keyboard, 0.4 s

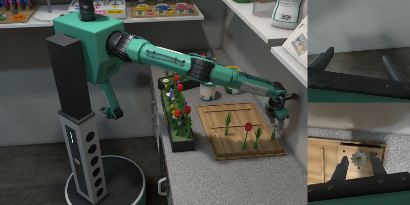R 587 904 1128, 24 97 9, 34 0 -94, 49. L -396 1353 1864, -54 44 72, 75 64 16, 110. Base. Camera 1939, -1 56 83, 100 2 0

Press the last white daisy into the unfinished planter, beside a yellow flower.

R> a1 f14 w1
